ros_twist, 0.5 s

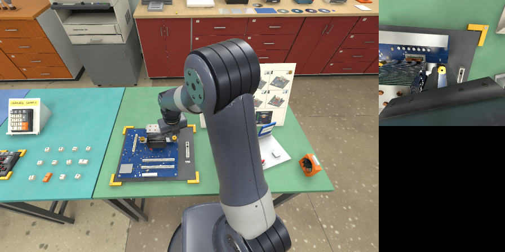R 448 221 56, 0 0 -100, 38 -93 -1, 20. Base. Head 0 52. Camera 17 154 688, 61 0 -79, 0 -100 0

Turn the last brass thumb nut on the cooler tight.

twist: {linear: {x: -0.001, y: 0.000, z: 0.000}, angular: {x: -0.01, y: 0.00, z: -0.75}}
gripper: {position: 0.000}
cmd_vel: {linear: {x: 0.000, y: 0.000}, angular: {z: 0.000}}
head: {pan: 0.00, tilt: 0.00}
